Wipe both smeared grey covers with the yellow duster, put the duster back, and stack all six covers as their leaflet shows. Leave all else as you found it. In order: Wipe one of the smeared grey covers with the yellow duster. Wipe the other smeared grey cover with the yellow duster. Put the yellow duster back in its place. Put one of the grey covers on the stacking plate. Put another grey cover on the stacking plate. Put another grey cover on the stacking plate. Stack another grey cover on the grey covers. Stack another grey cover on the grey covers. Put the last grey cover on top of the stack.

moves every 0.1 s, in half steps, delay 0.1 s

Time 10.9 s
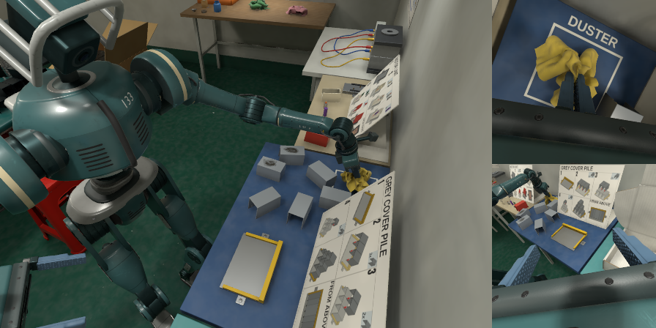C544 R425624302587534536539498408110e316640308 L591688427543590493485500401004e499642462

L424474523498514492500
L408490527498518492500
L404496527497518490500
L403500525495518491500e421490587
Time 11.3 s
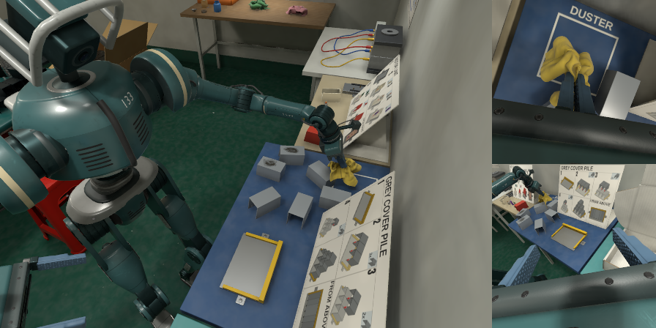C544 R425624302587534536539498408110e316640308 L576681431547587489476500403004e489641480

L404500524495518491500e411508568
L404500527495518491500e402512559
L402500528497518490500e394508552
L398500529497518490500
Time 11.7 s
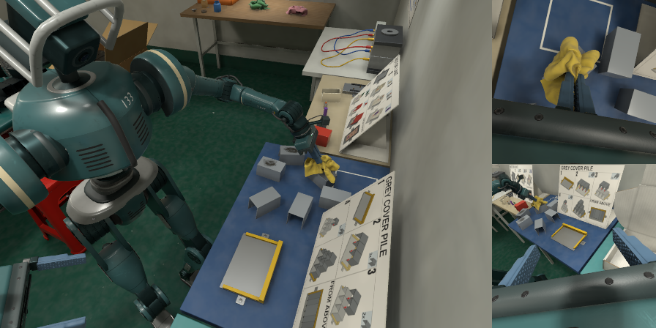C544 R425624302587534536539498408110e316640308 L556681436551583480464500407004e471640496

L400500529495518491500
L405502528495516491500
L411504528496516493500
L432518521497512495500
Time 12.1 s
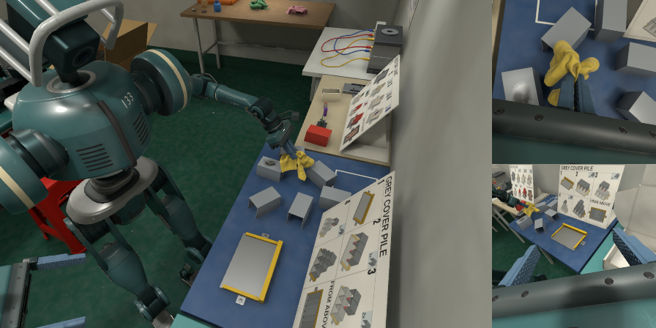C544 R425624302587534536539498408110e316640308 L534681441554579470452500412004e445641504

L457532513498508496500e436506494
L480538506e462520483
L494534501e479524481
L497520499e492516488
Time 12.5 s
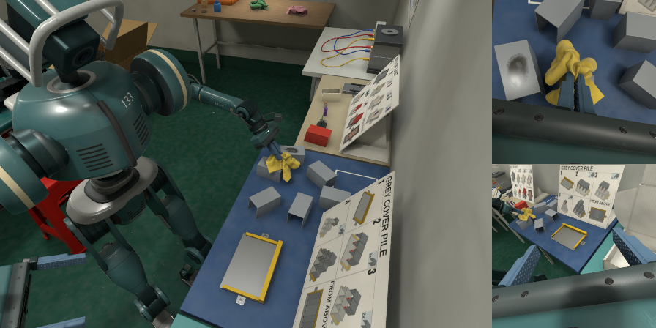C544 R425624302587534536539498408110e316640308 L524686444554577466447500415004e431642503

L500508500
hold
hold
hold
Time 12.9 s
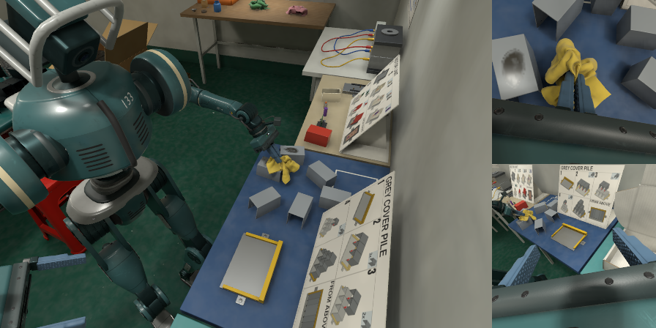C544 R425624302587534536539498408110e316640308 L524688444554577466447500415004e430644502

hold
hold
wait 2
L498500501
L489502505
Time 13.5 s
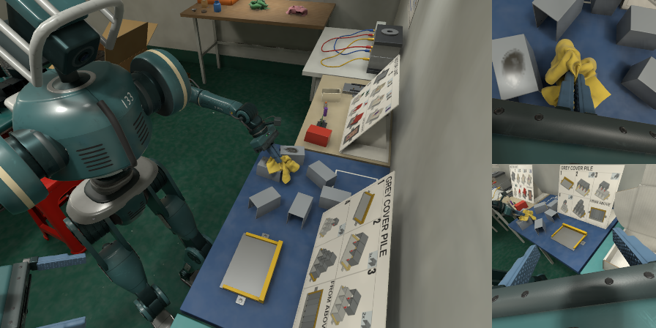C544 R425624302587534536539498408110e316640308 L524688444554577466447500415004e430644502

L477504512
L463504519
L455504525
L458504524
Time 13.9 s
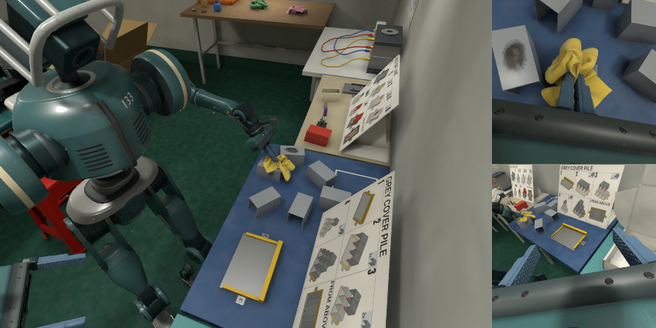C544 R425624302587534536539498408110e316640308 L520689446554577466447500415004e424642502

L468504516
L491504505
L516506492
L537504481
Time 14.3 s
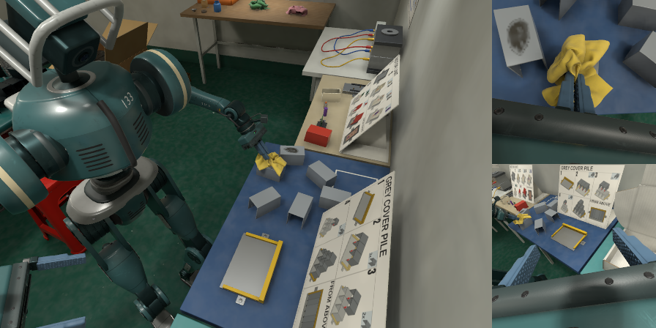C544 R425624302587534536539498408110e316640308 L513690449554576466447500415004e416639502

L546502476
L542502476
L531502482
L509504495
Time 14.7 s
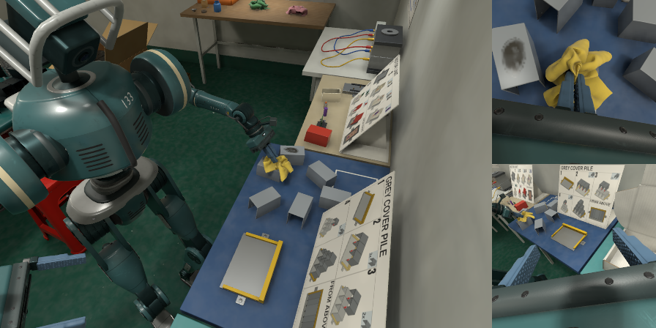C544 R425624302587534536539498408110e316640308 L522690445554577466447500415004e426644501

L484504508
L463504521
L453504526
L456504524
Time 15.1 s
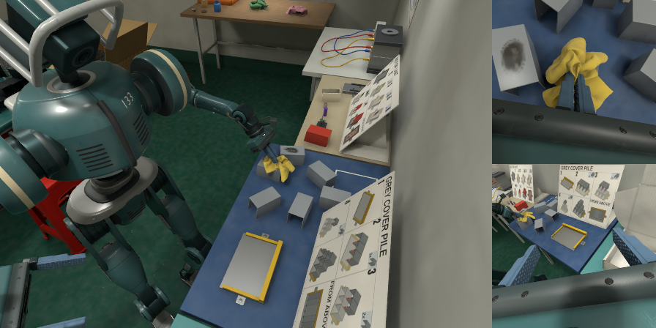C544 R425624302587534536539498408110e316640308 L520690446555576466447500415004e424644501

L464504518
L489504505
L512504494
L534504483
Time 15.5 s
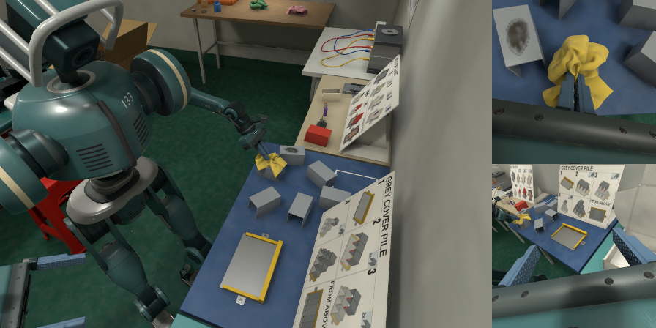C544 R425624302587534536539498408110e316640308 L514690449555576466447500415004e416640501

L546504476
L545504477
L534504483
L520504490
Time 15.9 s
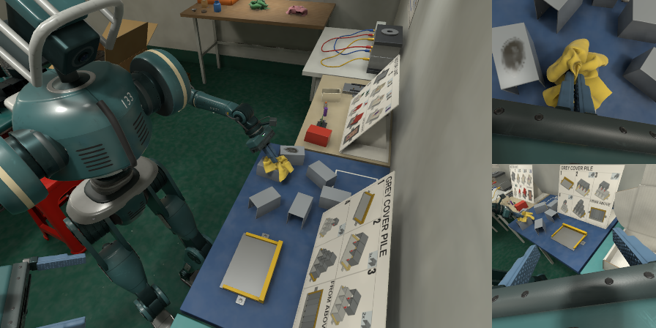C544 R425624302587534536539498408110e316640308 L522690445554577466447500415004e426645500

hold
hold
hold
hold
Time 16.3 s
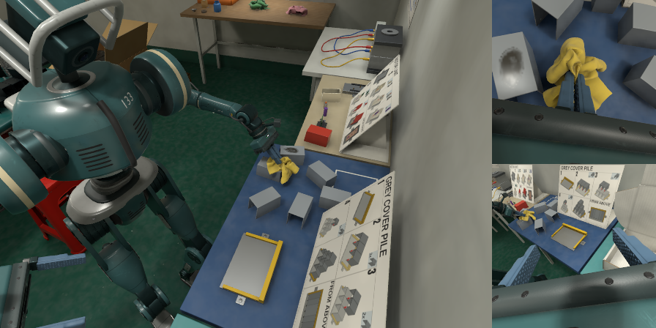C544 R425624302587534536539498408110e316640308 L524690444554577466447500415004e429646500

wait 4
L500492500
L501480502
L509464509500496500500
L521458519499490498500
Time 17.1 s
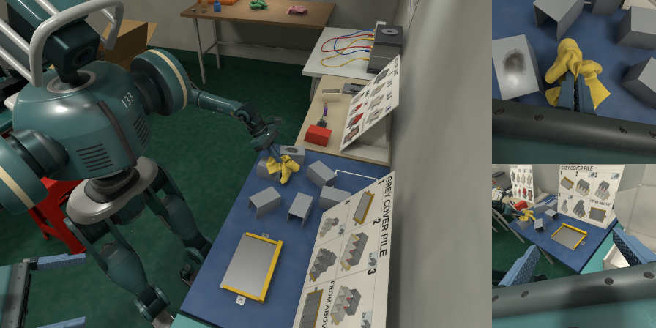C544 R425624302587534536539498408110e316640308 L524687444554577466447500415004e429646500

L538468535500480500500
L552484550500474500500
L559494559500468500500e530512494
L560496561500468500500e532512493
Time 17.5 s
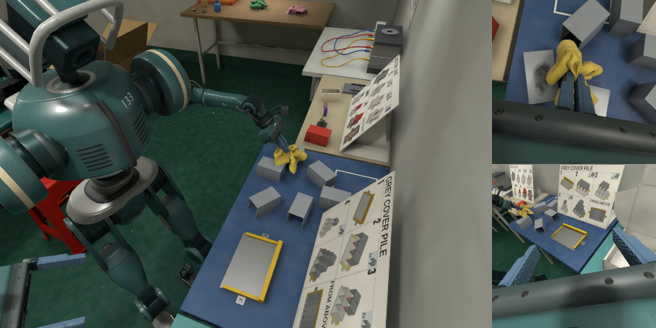C544 R425624302587534536539498408110e316640308 L533682452559577474460500408004e433647500

L558496556502468499500e534512492
L550502551502472499500
L536518535500480500500
L523532522500488500500
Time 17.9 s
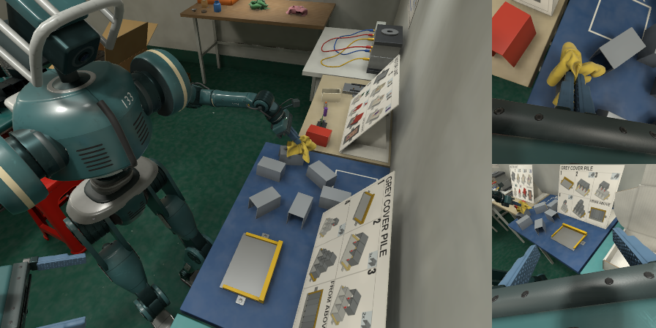C544 R425624302587534536539498408110e316640308 L545682464563577488481500402004e440649499

L510536511
L502530504
L498518501
hold
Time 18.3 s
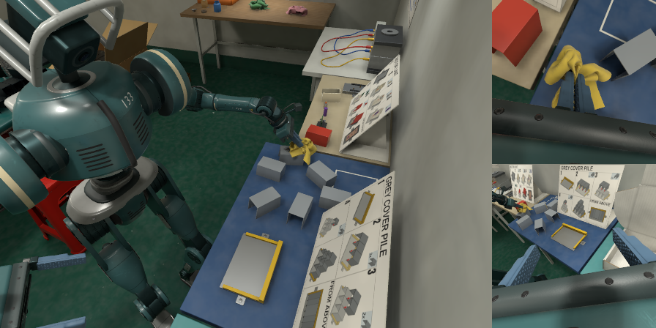C544 R425624302587534536539498408110e316640308 L547689466563577490484500401004e441651497

L500502500500498500500
L500500500
hold
hold
hold
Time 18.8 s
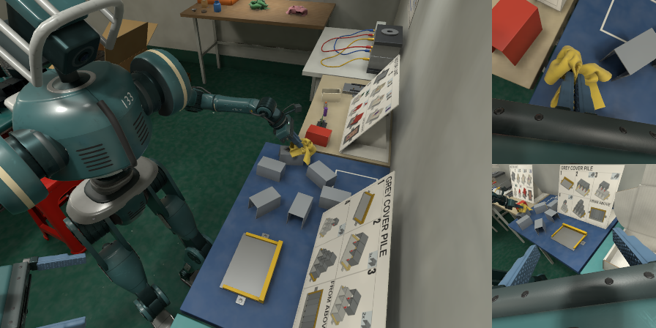C544 R425624302587534536539498408110e316640308 L547689466563577490485500401004e441652496

hold
L497500499
L487502502
L475504504
L460506505
L448506504
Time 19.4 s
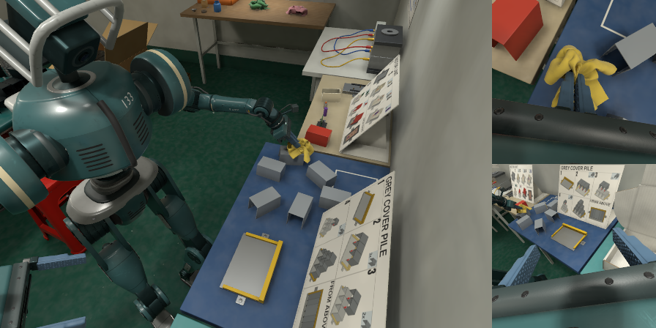C544 R425624302587534536539498408110e316640308 L543689466563577490485500401004e438652496

L451504505
L464504505
L492504502
L519504497
